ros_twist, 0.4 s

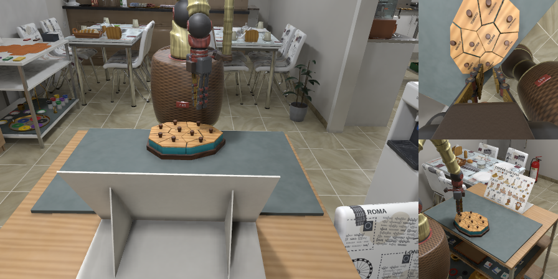R 421 96 162, 0 0 -100, -72 -70 0, 24. Base. Camera 1496 195 599, -87 -4 -48, -7 100 3

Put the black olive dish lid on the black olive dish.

twist: {linear: {x: 0.002, y: 0.000, z: 0.105}, angular: {x: 0.00, y: 0.00, z: 0.00}}
gripper: {position: 0.060}
cmd_vel: {linear: {x: 0.000, y: 0.000}, angular: {z: 0.000}}
